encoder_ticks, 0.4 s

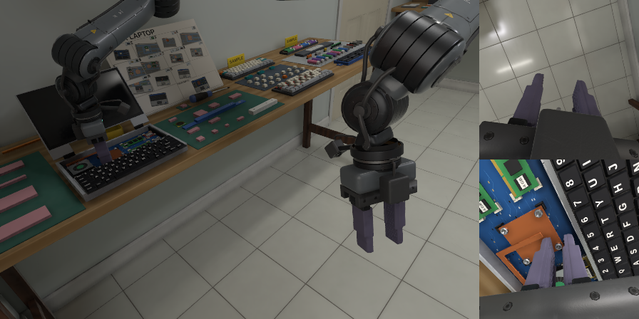R joints 76 14 -121 16 -65 28 134, 635 -368 24, 0 0 -100, 52 85 0, 15. L joints 65 30 -67 53 -75 -39 149, 646 334 69, 21 22 -95, 72 -69 0, 41. Torso joints 454. Base. Camera 1020 337 446, -69 -47 -55, -51 86 -8
2910,2208,666,2230,1314,2367,3569,15,2787,2386,1290,2654,1197,1602,3744,41,454,0,0,2048

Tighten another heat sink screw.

2919,2225,665,2270,1324,2354,3066,15,2787,2386,1290,2654,1197,1602,3744,41,454,0,0,2048
